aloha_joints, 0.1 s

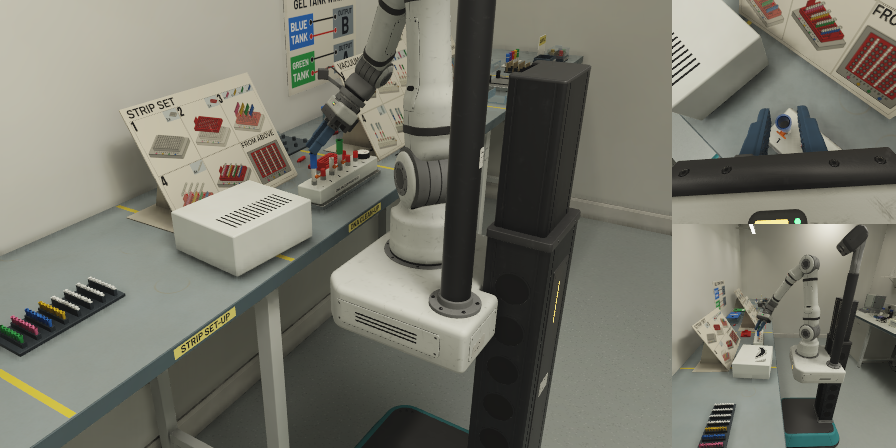R joints 39 3 138 -125 -53 -126, 408 -92 997, 43 49 -75, 74 -68 -2, 29. Torso joints 458. Base. Camera -444 1002 1463, 53 -73 -43, -82 -58 -2
[0.677, 0.046, 2.402, -2.181, -0.928, -2.194, 0.26, 0.458, 0.000, 0.000, 0.000]

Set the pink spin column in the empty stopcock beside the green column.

[0.672, 0.035, 2.362, -2.211, -0.937, -2.117, 0.26, 0.458, 0.000, 0.000, 0.000]
